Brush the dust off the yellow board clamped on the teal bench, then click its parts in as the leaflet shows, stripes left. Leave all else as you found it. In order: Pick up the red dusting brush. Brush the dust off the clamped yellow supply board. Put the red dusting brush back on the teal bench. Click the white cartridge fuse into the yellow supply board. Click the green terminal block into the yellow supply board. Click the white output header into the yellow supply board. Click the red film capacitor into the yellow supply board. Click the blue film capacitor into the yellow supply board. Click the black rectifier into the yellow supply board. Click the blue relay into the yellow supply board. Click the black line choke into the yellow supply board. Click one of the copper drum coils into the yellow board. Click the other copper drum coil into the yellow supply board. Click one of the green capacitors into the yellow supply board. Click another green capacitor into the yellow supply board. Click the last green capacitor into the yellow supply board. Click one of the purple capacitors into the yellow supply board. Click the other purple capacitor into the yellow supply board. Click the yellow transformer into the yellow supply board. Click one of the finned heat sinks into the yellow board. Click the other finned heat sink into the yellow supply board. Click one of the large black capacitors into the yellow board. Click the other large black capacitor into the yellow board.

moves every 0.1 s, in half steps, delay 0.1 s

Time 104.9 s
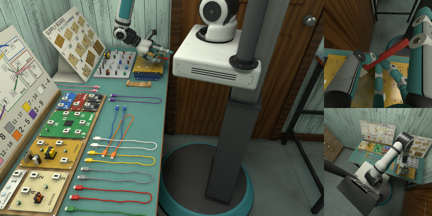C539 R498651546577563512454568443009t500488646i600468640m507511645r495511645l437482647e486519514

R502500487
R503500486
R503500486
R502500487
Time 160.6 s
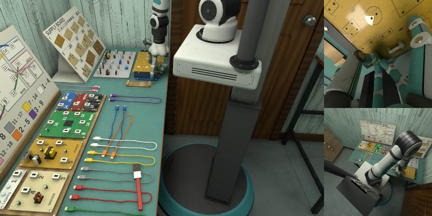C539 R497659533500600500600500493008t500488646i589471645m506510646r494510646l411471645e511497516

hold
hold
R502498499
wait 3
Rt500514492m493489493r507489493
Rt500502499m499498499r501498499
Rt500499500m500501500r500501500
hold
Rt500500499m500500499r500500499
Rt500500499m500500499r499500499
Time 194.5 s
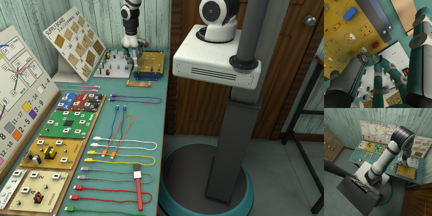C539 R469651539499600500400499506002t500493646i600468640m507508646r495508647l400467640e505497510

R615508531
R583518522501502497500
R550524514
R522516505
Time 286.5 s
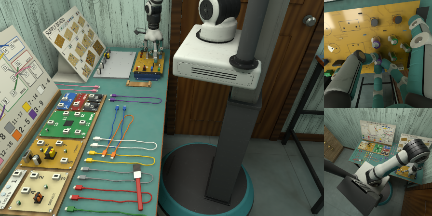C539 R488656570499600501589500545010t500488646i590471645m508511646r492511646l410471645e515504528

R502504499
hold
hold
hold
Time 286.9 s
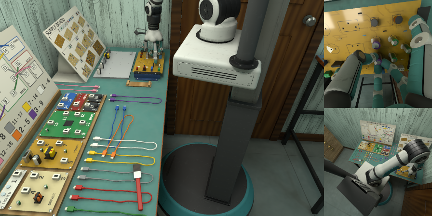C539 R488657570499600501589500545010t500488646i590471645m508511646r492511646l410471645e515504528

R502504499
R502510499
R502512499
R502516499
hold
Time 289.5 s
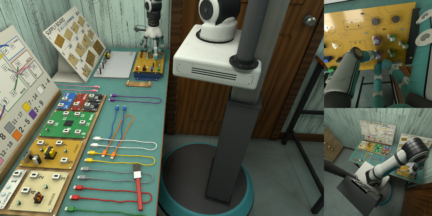C539 R488651570499600501589500545020t500482646i607465634m510514646r489514646l394465635e517501526

Rl495498496
hold
R493498500500502500500t500496500i500500499m502504500r497503500
R476494503500506500500t500492500i502499498m504507500r495506500
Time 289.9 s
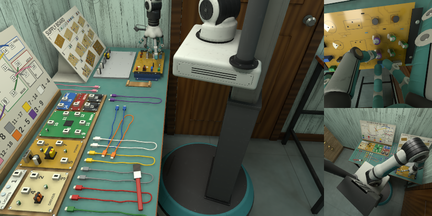C539 R488651569499600501589500545021t500482646i611464631m511514646r489515646l388463629e517501525

R450494507500512500500t500491500i503499497m505508500r495507500
R421496508500516500500m504505501r496505501
R397496511500522500500i502499498
R384498514500524500500
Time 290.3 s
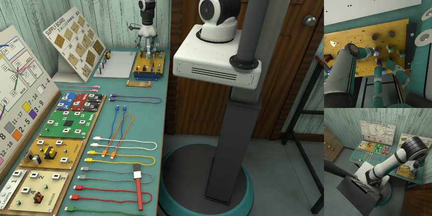C539 R475650571500600501593500536038t500473646i612464630m516522646r484522646l388463629e509505525

R380498514500524500500
R378498515499526503500
R378498515499526503500
R380498514500524500500
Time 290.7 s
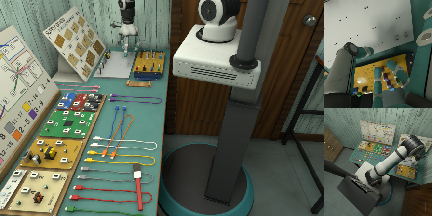C539 R448650575500600500599500517039t500472646i613463629m516522647r484522647l388463629e497516525

R384502514500524500500
R393508513501522502500
R417516510501518502500
R449522505501510502500
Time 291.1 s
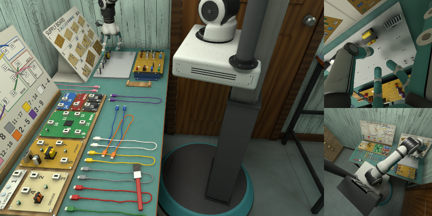C539 R423652578501600500600499500039t500472646i613463629m516522647r484522647l388463629e487532525

R478520502501504502500
hold
hold
hold
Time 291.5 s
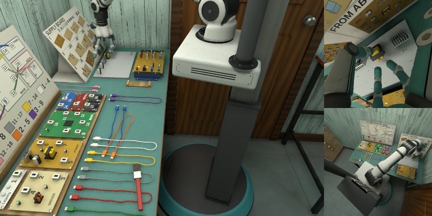C539 R418655578501600500600499496039t500472646i613463629m516522647r484522647l388463629e485536525

hold
hold
R500508500
R500520500
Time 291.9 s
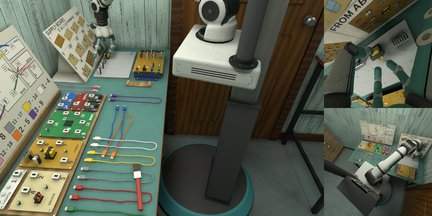C539 R418656578500600500600500496039t500472646i613463629m516522647r484522647l388463629e485536525

R502524499498502501500
R502520499
R502512499501500502500
hold
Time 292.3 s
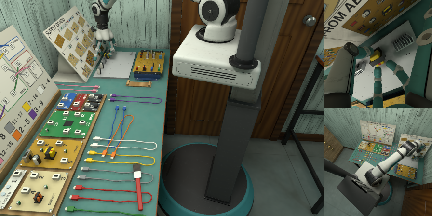C539 R418661578500600500600500496039t500472646i613463629m516522647r484522647l388463629e484539526

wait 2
Rt500501500m499498500r502498500
Rt500504500m497496500r503496500
Rt500504500m497496500r504496500
Rt500504500m496495499r504495499
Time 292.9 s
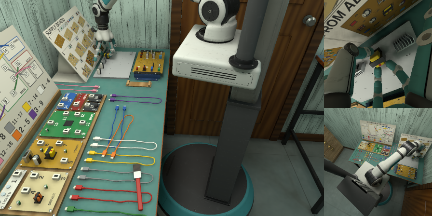C539 R418661578499600500600501496034t500474646i613463629m515520647r485520647l388463629e484539526

Rt500504500m496495499r504495499
Rt500503498i499501501m497497498r502496498
Rt500512493i497501503m493491494r507490494l503501503
Rt500520488i494502505m489485489r511485489l506502505
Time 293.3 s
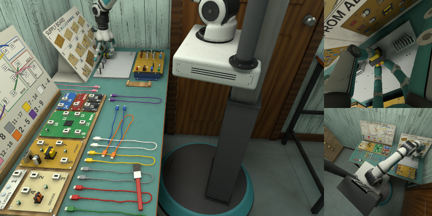C539 R418661578500600500600500496028t500477646i612464630m512517646r488517647l388463630e484539526

Rt500522487i494502505m489483489r512483489l506502505
Ri494502505r509484490l506502505
Ri494502505l506502505
Ri494502505m491484490l506502505
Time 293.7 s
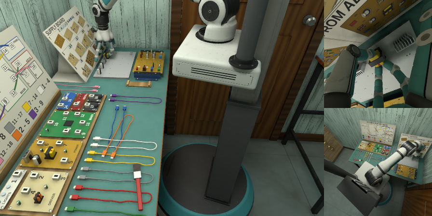C539 R418661578500600500600500496025t500478645i605466636m511517645r490516645l395466636e484539526

Ri494502504r507484491l506502504
Ri504499496m492483490l496499496
Ri504499496l495499496
Rl496499496
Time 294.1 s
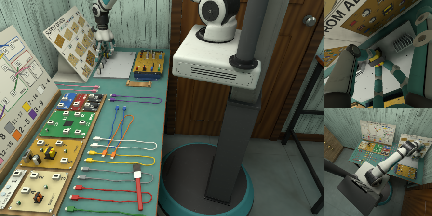C539 R418661578500600500600500496025t500478645i604466636m511517645r490516645l396466637e484539526

Ri506498494l495498495
Ri507498494l495498495
Rl493498494
hold
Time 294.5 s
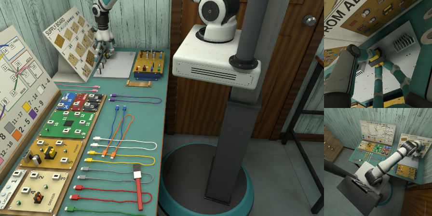C539 R418661578500600500600500496025t500478645i610464631m511517645r490516645l391464631e484539526

hold
hold
hold
R502480499
R503460498
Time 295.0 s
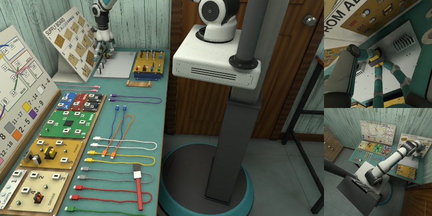C539 R418659578500600500600500496025t500478645i611464630m511517645r490516645l389464629e484538526

R511450496
R525452492
R558462484
R589474474
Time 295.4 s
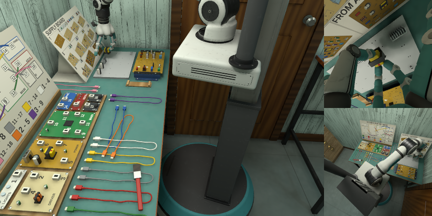C539 R424650576499600500600501496025t500478645i611464630m511517645r490516645l389464629e489527524

R610486466499502498500
R617494462
R622498462
R622498462
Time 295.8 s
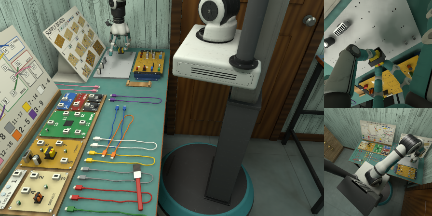C539 R449649569499600500600501495025t500478645i611464630m511517645r490516645l389464629e499510522

R620498463
R617500462499502498500
R608506465
R594514469
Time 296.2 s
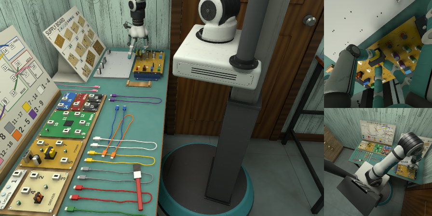C539 R474649561499600500600501494025t500478645i611464630m511517645r490516645l389464629e510500520

R565522480
R535524488
R515516493
hold
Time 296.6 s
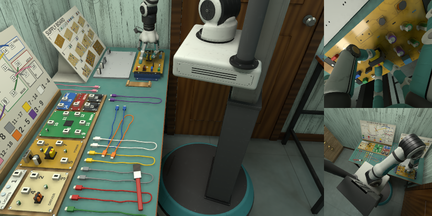C539 R483654558500600500600500494025t500478645i611464630m511517645r490516645l388464629e512500522

R502500499
hold
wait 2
R501498502501496502500
R502500503499492503500
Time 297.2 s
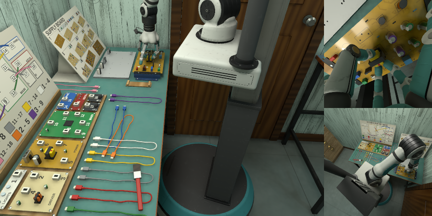C539 R483654558500600500600500494025t500478645i611464630m511517645r490516645l388464629e512501522

R504502502
R503504501
R502504499
R502502499
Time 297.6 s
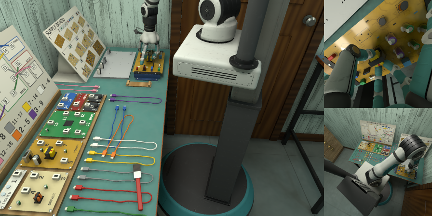C539 R484655558499600499600501498025t500478645i611464630m511517645r490516645l388464629e512501523

hold
hold
hold
R500504500
R500512500
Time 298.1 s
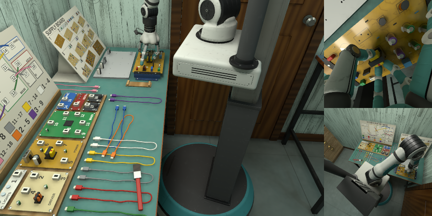C539 R484656558499600499600501498025t500478645i611464630m511517645r490516645l388464629e512502523

R502514499
R502516499
hold
hold
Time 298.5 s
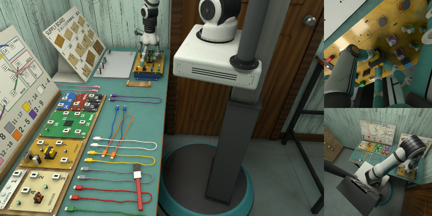C539 R484656558499600499600501498025t500478645i611464630m510517645r490517645l388464629e512502524

R500504500
R502496499
hold
R500498500
hold
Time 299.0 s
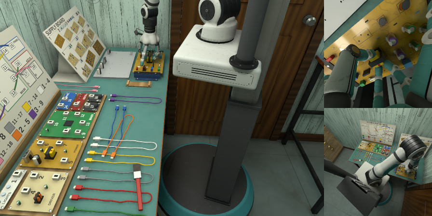C539 R484656558499600499600501498025t500478645i611464630m511517646r490517646l388464629e512502523

hold
Rt500511495m496491496r504491496
Rt500501500m500499500r500499500
Rt500499500m500501500r499500500
Rm500500499r500500499
Rt500499499m501500499r500500499
Rr499500499
R502498499t500497500m502501500r498501500
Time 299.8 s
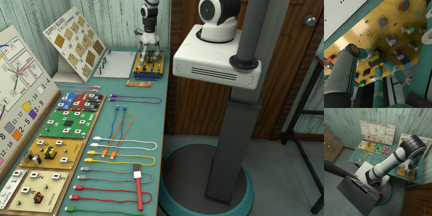C539 R483656558499600499600501498030t500476645i611464630m512520646r489519646l388464629e512502523

Rt500498500m502501500r498501500
Rt500499500r498501500
Rt500501500r499500500
R502492499m501501500r499501500
R502482499t500500501m502502501r498502501l499500500
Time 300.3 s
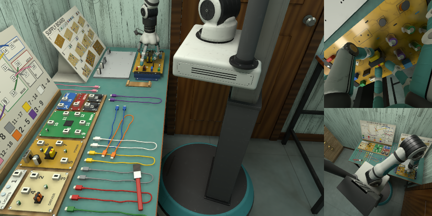C539 R483656558499600499600501498034t500474645i611464630m514521646r487520646l388464629e512502523

R502474499t500498501i501499500r497502500
R503470498r498502500
R502476499i501500500m501501500
Rr499501500
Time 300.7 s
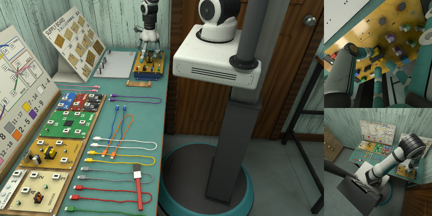C539 R484650558499600499600501498038t500473646i613463629m515522647r484522646l387464629e514498520

R502498499m501500500
hold
Rt500499500
R493498504t500502500m498497500r501498500
R477498512t500504500m497496500r502497500
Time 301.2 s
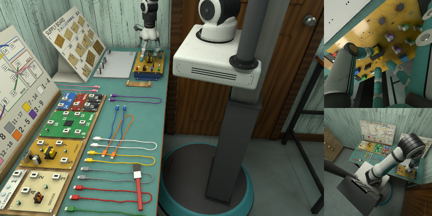C539 R483650558499600499600501497040t500472646i612464630m516522646r484523646l387464629e514498520

R450498526r502497500
R424500541t500504500m497496500r502497500
R404500553t500504500m498496500r502496500
R392498558t500504500m498497500r502496500
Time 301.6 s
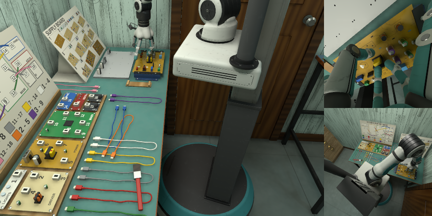C539 R470650565499600499600501497030t500477646i612464630m513518647r486520646l387464629e507505523

R389498560t500499500m500499500r500500501
R389498560t500505498i499500500m496495498r503496498l502500501
R391498559503502501500t500501500i501499499m499500500r501499500l500499500
R392498558t500502499i501499499m498498499r502498499l500499500
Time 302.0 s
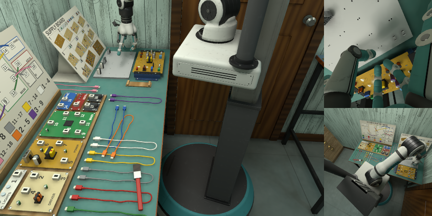C539 R446650579500600499600500497022t500481645i611464631m510514646r488516646l389464630e497519527

R399500554t500506497i499500500m497495497r504494497l504501503
R411506549t500499500i502500498m501501500r500501500l500501500
R423510542t500502499i500500499m499498499r501498499l501501501
R448518529t500496503i502499498m503504502r498503502l497499497
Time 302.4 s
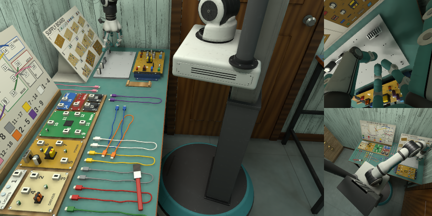C539 R425651590500600499600500497017t500483644i611464631m509513645r490514645l390464631e488539531

R470522516
R487514506
hold
R502498499
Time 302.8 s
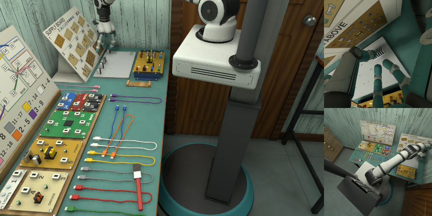C539 R418655593500600500600500497023t500481647i612463629m511515646r489516646l388463629e487547532

R502498499500502500500
hold
hold
hold
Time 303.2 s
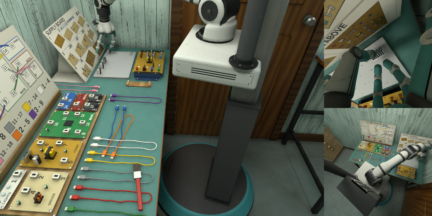C539 R418655593500600500600500496023t500480647i612463629m511516646r488516646l387463629e486548532

R502506499
R503516501
R503520501
R500518500
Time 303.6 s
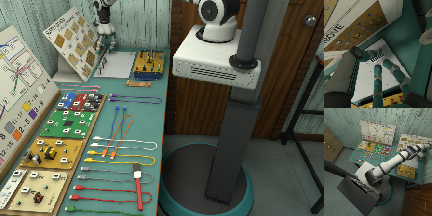C539 R418658594500600500600500496023t500480647i612463629m511516646r488516646l387463629e486550532

R502510499
hold
hold
hold
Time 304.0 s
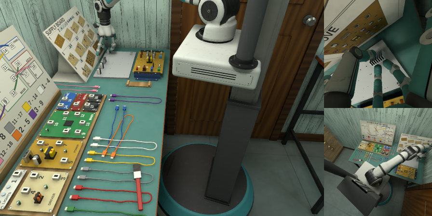C539 R418660594500600500600500496023t500480647i612463629m511516646r488516646l387463629e486551532

Rt500502500m499499500r501499500
Rt500505500m497497500r503497500
Rt500505500m497496500r503496500
Rt500505500m497496500r503496500
Rt500505500m497496500r503496500
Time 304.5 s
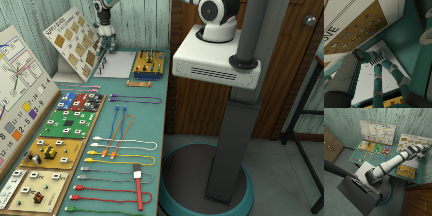C539 R418660594500600500600500496014t500486647i612463629m509512647r491513647l387463629e486551532

Rt500502500m497496500r503496500
Rt500505497m498497498r502496498l500500501
Rt500514491i496501504m494490492r507490492l502501502
Rt500522485i494502505m490485488r511485488l505502505
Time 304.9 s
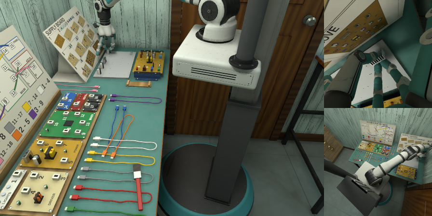C539 R418660594500600500600500496010t500487647i612463630m507511646r492511647l387463629e486551532

Rt500523484i494502505m489484487r511483487l506502505
R502494499i494502505m489484488l506502505
R501478497i494502505l506502505
R502460496i494502504l506502505
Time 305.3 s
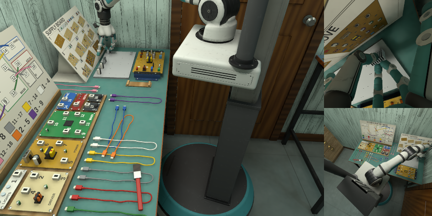C539 R418658594500600500600500496009t500489646i604466636m507511646r493511646l395466635e486550532

R513450490i494502504l506502504
R528452481501500497500i494502504l506502504
R553464463i494502504l506502504
R572478449500500496500i493502504l507502504
